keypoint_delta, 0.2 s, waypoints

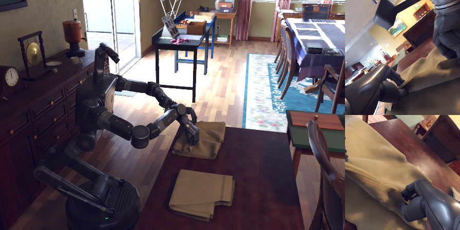R 111 998 1685, -14 99 3, 97 14 -21, 0, tips 17 46 119, 21 62 124, 4 61 124, -13 60 122, -28 62 109. L 135 961 1852, 46 88 -10, -86 47 19, 0, tips 16 -39 125, 21 -53 126, 9 -52 127, -13 -47 122, -27 -49 110. Base. Camera 1026, 0 44 90, 100 0 0

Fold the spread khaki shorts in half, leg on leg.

R498500500505501500496500502t502515494i499485496m500494498r500497500l501498500 L500500500496502501504497499t503463480i499520491m497513493r500500500l500500500
